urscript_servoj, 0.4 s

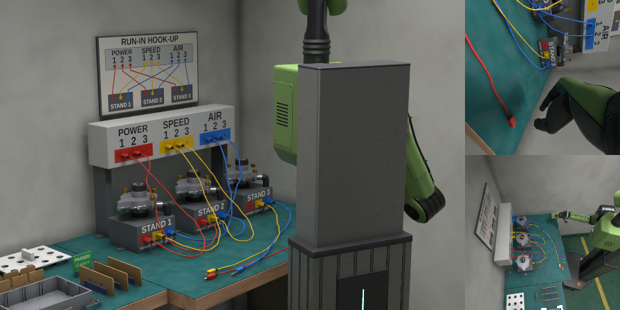R joints -9 29 114 -52 -24, 485 -358 88, 34 -63 -70, 89 46 2, 9, tips 15 29 124, 15 64 126, 7 43 74, -10 40 66. Torso joints 714. Base. Camera -1448 896 733, 89 -40 -21, -41 -91 -1
servoj([-0.1610, 0.5102, 1.9936, -0.9119, -0.4173])
rq_move(231)
set_thumb([0.015, 0.029, 0.124])
set_index([0.015, 0.064, 0.126])
set_middle([0.007, 0.043, 0.074])
set_ring([-0.010, 0.040, 0.066])
set_torso([0.714])
set_base([0.000, 0.000, 0.0000])

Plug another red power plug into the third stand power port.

servoj([-0.1982, 0.5205, 1.9165, -0.8181, -0.3921])
rq_move(232)
set_thumb([0.016, 0.030, 0.124])
set_ring([-0.010, 0.040, 0.065])
set_base([0.000, 0.000, 0.0004])
